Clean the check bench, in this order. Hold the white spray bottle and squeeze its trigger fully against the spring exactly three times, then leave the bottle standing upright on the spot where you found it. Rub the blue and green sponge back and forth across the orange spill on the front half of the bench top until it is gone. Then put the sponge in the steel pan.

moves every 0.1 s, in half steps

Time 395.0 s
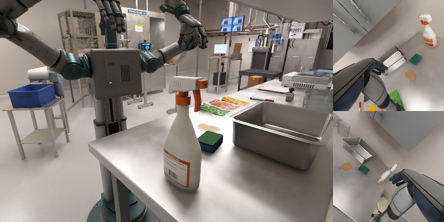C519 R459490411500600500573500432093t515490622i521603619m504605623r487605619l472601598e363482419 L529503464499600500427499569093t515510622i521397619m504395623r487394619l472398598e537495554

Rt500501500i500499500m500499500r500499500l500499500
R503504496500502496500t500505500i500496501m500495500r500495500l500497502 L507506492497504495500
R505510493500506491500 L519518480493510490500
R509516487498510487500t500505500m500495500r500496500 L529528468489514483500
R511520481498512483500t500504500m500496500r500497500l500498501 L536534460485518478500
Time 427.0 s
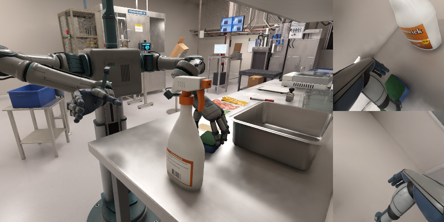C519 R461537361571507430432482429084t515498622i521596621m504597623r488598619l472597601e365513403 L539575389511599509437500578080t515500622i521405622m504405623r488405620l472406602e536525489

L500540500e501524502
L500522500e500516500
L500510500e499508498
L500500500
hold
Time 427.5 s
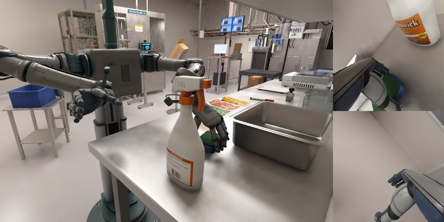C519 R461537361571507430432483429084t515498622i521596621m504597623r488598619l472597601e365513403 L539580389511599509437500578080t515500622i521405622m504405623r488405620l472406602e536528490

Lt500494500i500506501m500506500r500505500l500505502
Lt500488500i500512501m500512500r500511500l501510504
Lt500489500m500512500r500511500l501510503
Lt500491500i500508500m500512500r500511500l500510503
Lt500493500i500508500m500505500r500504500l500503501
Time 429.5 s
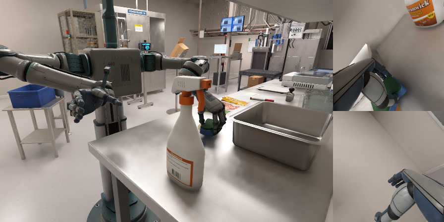C519 R461537361571507430432483429084t515498622i521596621m504597623r488598619l472597601e366513403 L545576411511599509437500578042t515486623i521429623m503430623r487434620l473434607e546526511

hold
hold
Li500503500
hold
Lt499494499
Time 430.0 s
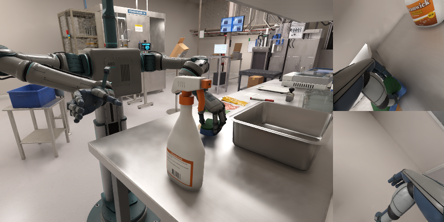C519 R461537361571507430432482429084t515498622i521596621m504597623r488598619l472597601e366513403 L546576411511599509437500578042t516486623i521428624m503429623r487434620l473435607e546526511

Lr500503500l500501500
hold
hold
hold
L502510504
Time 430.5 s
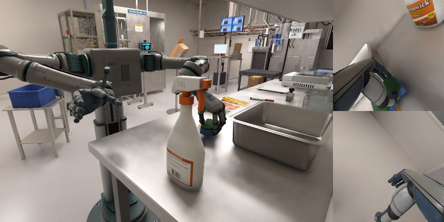C519 R461537361571507430432482429084t515498622i521596621m504597623r488598619l472597601e366513403 L546576411511599509437500578042t516486623i521428624m503429623r487435620l473436607e546526511

L503522507
L504524509
L503520512
L493514517
L482510527
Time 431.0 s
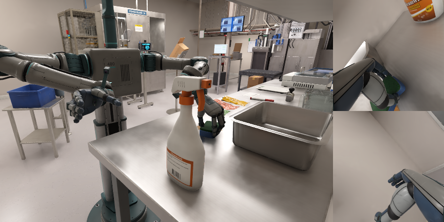C519 R461537360571507430432483429084t515498622i521596621m504597623r488598619l472597601e366513403 L545580414511599508437500578042t516486622i521428624m503429623r487435620l473436607e547528513

L468508544
L455506559
L448504567e507504546
Re498504501 L450504566
L464506553
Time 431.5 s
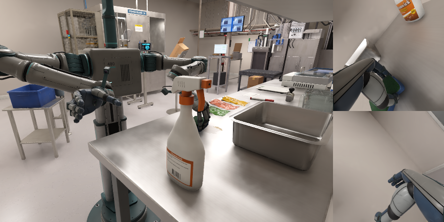C519 R461538361571507430432482429084t515498622i521596621m504597623r488598619l472597601e366513403 L533581429511599508437501578042t515486622i521428624m503429623r487435620l473436607e548528524

L481506538
L503504512
L520504490
L540504467
L555502449
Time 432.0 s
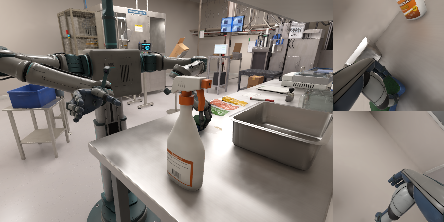C519 R461537361571507430432483429084t515498622i521596621m504597623r488598619l472597601e365513403 L538581428511599509437500578042t516486623i521428624m503430623r487435620l473436607e548528525

L560502440
L557504444
L546502458
L534502475
L516502497
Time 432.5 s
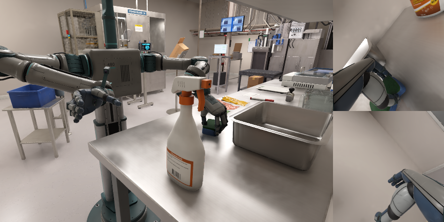C519 R461537361571507430432483429084t515498622i521596621m504597623r488598619l472597601e365513403 L550581417511599509437499578042t516486623i521429624m503430623r487435620l473436607e548528517

L497504521
L478504546
L465504566
L458504574e503502556
L459504571e501506557
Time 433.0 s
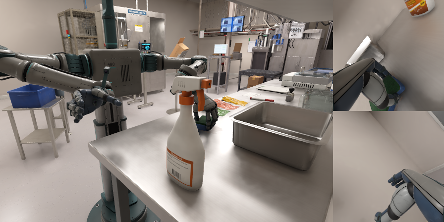C519 R461537361571507430432482429084t515498622i521596621m504597623r488598619l472597601e365513403 L542580431511599508437501578042t515486622i521428624m503430623r487435620l473436607e549527528

L468504558
L483506537
L502506513
L522504490
L536502465
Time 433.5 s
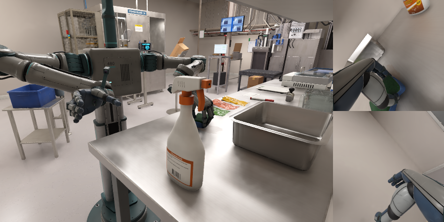C519 R461537361571507430432483429084t515498622i521596621m504597623r488598619l472597601e366512403 L541581435511599509437500578042t516486622i521428624m503430623r487435620l473436607e548527534

L548502443
L553504435
L549504436
L538502450
L526498467e498508477
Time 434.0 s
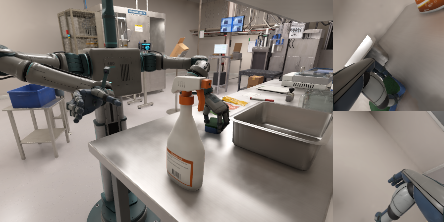C519 R461537361571507430432483429084t515498622i521596621m504597623r488598619l472597601e366512403 L553581421511599509437499578042t516486623i521429624m503430623r487435620l473436607e548527522

L510480489
L497456504
L494426514
L494412516
L505406511e500472509
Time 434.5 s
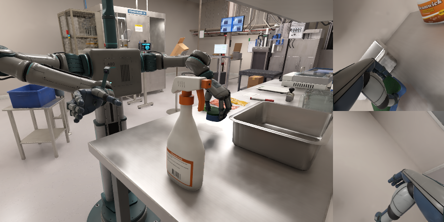C519 R461537361571507430432482429084t515498622i521596621m504597623r488598619l472597601e366513403 L553567422511599508437500578042t516486623i521429624m503430623r487435620l473436607e548522524

L518408505
L524416499
L520432499
L511460499
hold
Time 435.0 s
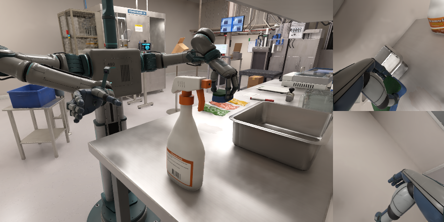C519 R461537361571507430432483429084t515498622i521596621m504597623r488598619l472597601e365513403 L557547423511599509437500578042t516486623i521429624m503430623r487435620l473436607e548516523

R500500500 L502500499
hold
hold
L525500488500496500500
L554500474499490498500
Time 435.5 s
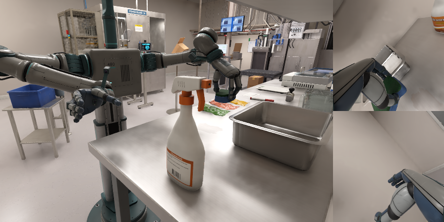C519 R461537361571507430432483429084t515498622i521596621m504597623r488598619l472597601e365513403 L562547421511599509435500576042t516486623i521429624m503430623r487435620l473436607e548515522

L576502463499486498500
L590502456497484499500e492506451
L597500453497484499500e486504440
L597500453496484497500e481502434
L599502452496482497500e472500420
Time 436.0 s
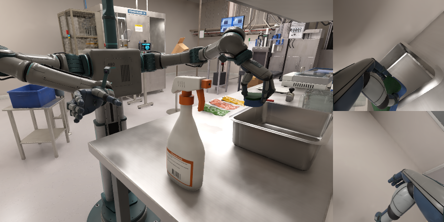C519 R461537361571507430432483429084t515498622i521596621m504597623r488598619l472597601e365513403 L587547410510599509425501566042t516486623i521429624m503430623r487435620l473436607e544515507

L594514455496482497500e465506415
L570546466499488498500e469520426
L545580478502492499500
L523596489
L509594496500498500500
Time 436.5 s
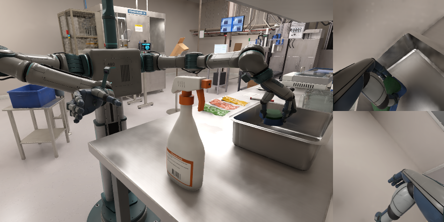C519 R461537360571507430432483429084t515498622i521596621m504597623r488598619l472597601e365513403 L600562403509599511419501559042t516486623i521429624m503430623r487435620l473436607e537521491

L502578499
L502558499500500500500
L500546500
L500540500
L500524500
